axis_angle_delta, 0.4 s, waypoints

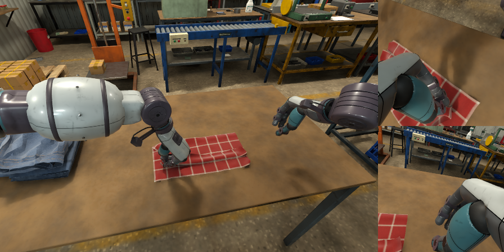R 626 -427 171, 20 22 -95, 92 -39 11, 22, tips 22 37 153, 30 79 154, 6 80 154. L 641 -21 64, 29 32 -90, 33 85 41, 0, tips 18 -53 152, 30 -62 155, 3 -61 155. Base. Head -12 41. Camera 219 -17 598, 74 -15 -66, -20 -98 0

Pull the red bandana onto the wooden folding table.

right position: 0.0 0.0 0.1; gripper: 2.3; thumb: 0.0 -0.1 0.0; index: 0.0 0.0 0.0; middle: 0.0 0.1 0.0
left position: -0.7 0.7 0.3; rotation: 0.03 -0.27 -0.96 16.1; thumb: 0.8 -3.3 -1.7; index: -0.2 2.5 -1.3; middle: 0.4 1.3 -0.7
base: 0.0 0.0 0.0
